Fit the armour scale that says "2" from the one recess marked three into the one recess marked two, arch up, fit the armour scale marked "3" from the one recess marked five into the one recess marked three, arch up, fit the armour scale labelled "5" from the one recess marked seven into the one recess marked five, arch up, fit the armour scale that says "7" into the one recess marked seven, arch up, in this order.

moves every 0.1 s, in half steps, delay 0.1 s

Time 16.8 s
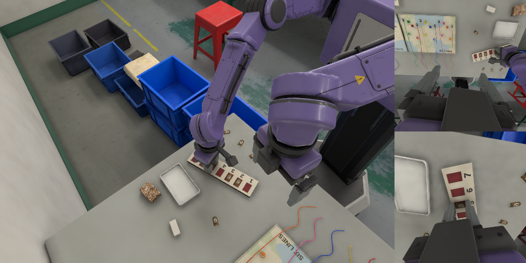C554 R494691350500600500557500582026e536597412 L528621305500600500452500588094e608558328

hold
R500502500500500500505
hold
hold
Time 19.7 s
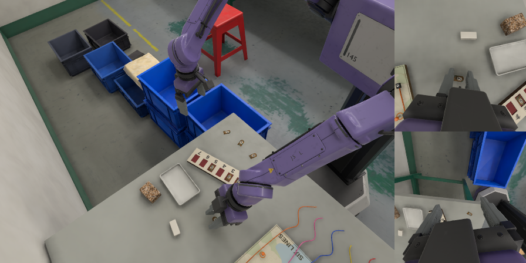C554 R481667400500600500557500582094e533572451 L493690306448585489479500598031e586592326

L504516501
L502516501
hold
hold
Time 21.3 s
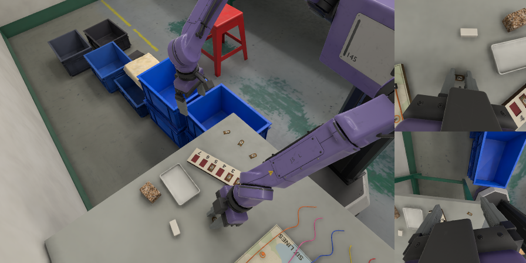C554 R481668400500600500557500582094e533572451 L493693307448585489480500598026e586593326

L500480500
L502488501
hold
hold
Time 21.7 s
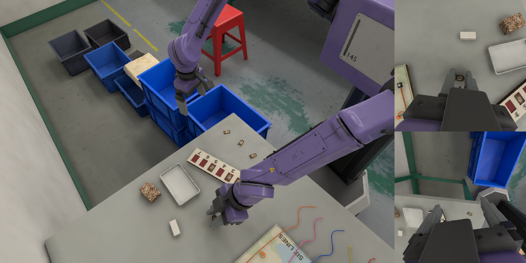C554 R481667400500600500557500582094e533572451 L494689307448585489480500598026e587591326

hold
L498492506500504500500
L494486515500508500500
L488480538500518500500
L482480561500526500500
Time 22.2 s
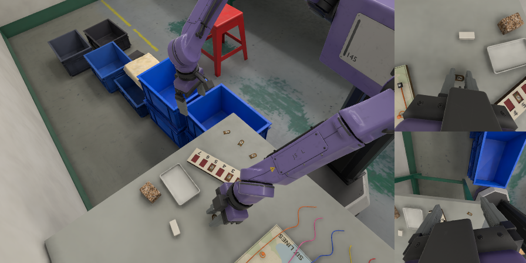C554 R481668400500600500557500582094e533572451 L493689308448585490482500598026e587590326

L477482585502536501500
L473486601502540501500
L471492608502544501500
L468494612500546500500
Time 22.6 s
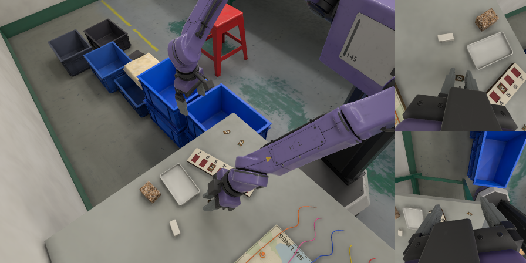C554 R481667400500600500557500582094e533572451 L490686320447585500500500600026e587590325

L470498614500546500500
L470500614500546500500
L472504613502546501500
L473508611502546501500
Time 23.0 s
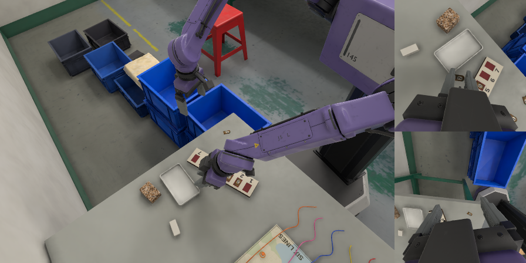C554 R481667400500600500557500582094e533572451 L484685338449585513526500597026e585596327

L475512603502542501500
L478514589499538502500
L483516566499528502500
L489516543499520502500
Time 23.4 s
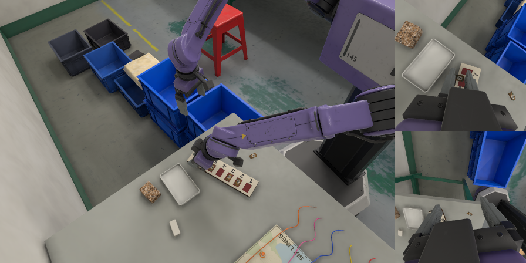C554 R481667400500600500557500582094e533572451 L480687356455585526549500587026e582607332

L494512521
hold
hold
hold
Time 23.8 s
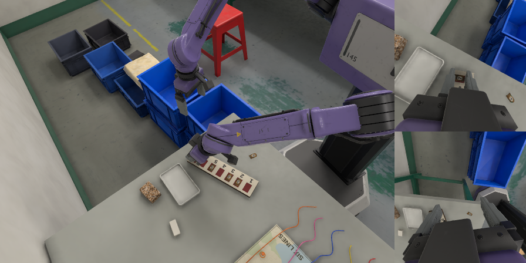C554 R481667400500600500557500582094e533572451 L478689361456585530557500582026e581613336

L502502501
L502506499
L502508499
L501508498
L500508500
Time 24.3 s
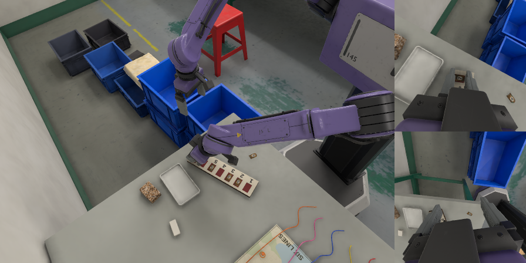C554 R481668400500600500557500582094e533572451 L479690361456585530557500582026e581613335

L500506500
hold
L500502500500500500510
L500500500500500500505
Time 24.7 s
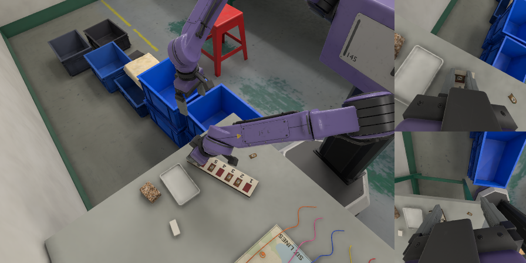C554 R481668400500600500557500582094e533572451 L479691361456585530557500582028e581614336

hold
hold
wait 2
L502486501
L506468502500500500540
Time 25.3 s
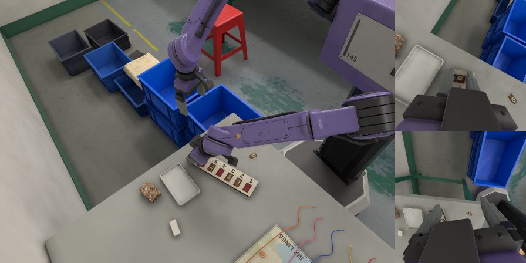C554 R481667400500600500557500582094e533572451 L479691361456585530557500582031e581614336

L514436508500500500540
L527408515500500500540
L543392524500500500523
L554394529
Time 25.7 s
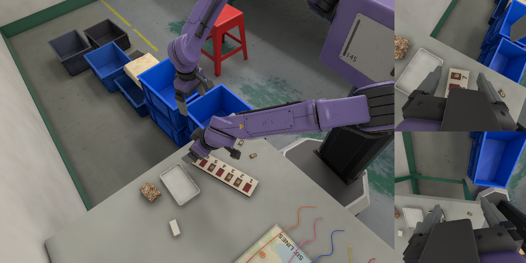C554 R481668400500600500557500582094e533572451 L481680363456585530556500583094e582605333

L551416526
L540442519
R500500500 L524470512
hold
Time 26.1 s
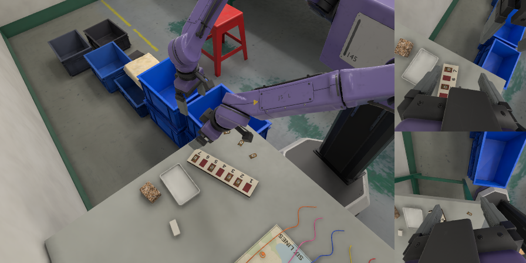C554 R481667400500600500557500582094e533572451 L489667367456585529556501583094e587586332

hold
hold
hold
hold
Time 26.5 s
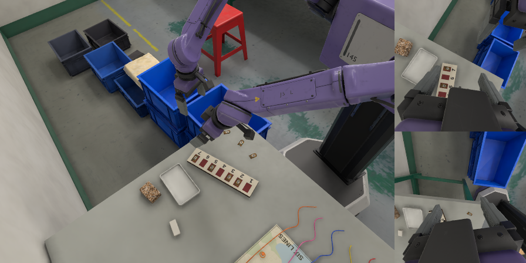C554 R481668400500600500557500582094e533572451 L490666368456585530556500583094e588584332

hold
hold
hold
hold
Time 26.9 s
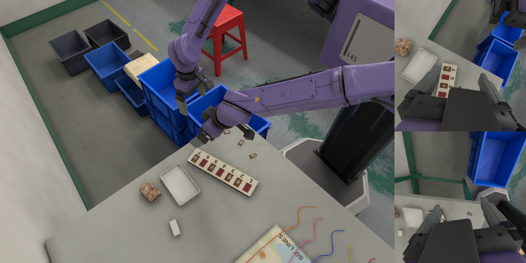C554 R481668400500600500557500582094e533572451 L490666367456585530557500583094e588584332

done
